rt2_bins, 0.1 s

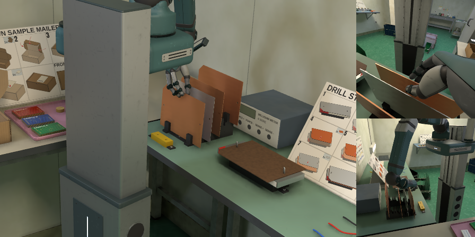R 376 157 169, -8 -56 -82, -100 6 5, 16, tips 15 31 124, 21 62 126, 4 62 125. Base. Camera -1028 -1142 849, 67 63 -38, 70 -72 5

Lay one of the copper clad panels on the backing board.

0 128 128 127 128 128 128 213 128 128 128 128 128 128 128 128 128 128 128 128
